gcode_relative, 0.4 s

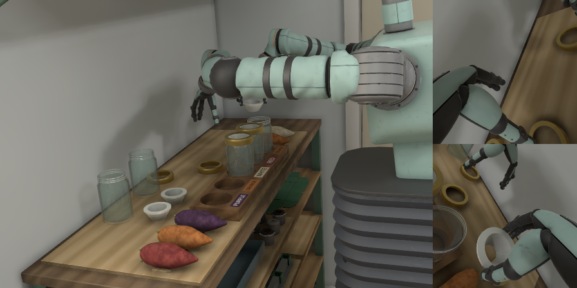R 473 -261 175, 0 0 -100, 94 33 0, 60, tips 13 4 105, 18 77 106, 3 76 105. L 573 -114 153, -1 -1 -100, -84 54 0, 81, tips 13 10 103, 18 -89 104, 3 -89 105. Base. Camera -17 1247 539, 37 -88 -30, -93 -36 -9

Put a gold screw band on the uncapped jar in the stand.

T1 G91 G1 X-31.6 Y57.4 Z8.3 A0.0 B0.0 C0.0 S45.3
T2 G91 G1 X64.8 Y62.9 Z-33.3 A0.6 B-0.2 C15.5 S80.6
